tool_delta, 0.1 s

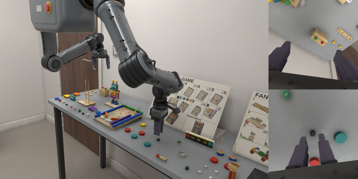R 134 484 939, 0 100 0, -50 0 -87, 25. L -225 284 1527, 11 97 20, -94 4 33, 94. Base. Camera 536, 1 28 96, 100 -3 0

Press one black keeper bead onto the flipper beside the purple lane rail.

R502500506500500500500 L500500500
